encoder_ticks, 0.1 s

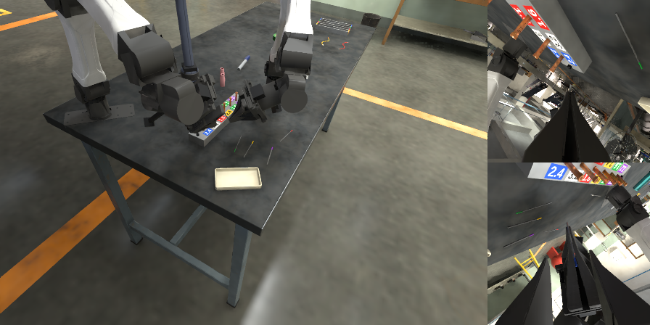R joints 28 18 97 53 31 -43, 314 -17 918, -30 81 -50, -88 -4 47, 44. L joints 23 10 117 41 30 -46, 290 57 879, -24 -84 -49, 90 -1 -43, 1. Camera 832 -151 1317, -63 29 -72, 35 93 8
2366,2252,3150,2651,2400,1563,44,2315,2157,3378,2515,2391,1523,1

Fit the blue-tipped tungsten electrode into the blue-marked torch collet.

2366,2252,3150,2646,2397,1562,44,2315,2157,3378,2514,2388,1519,0
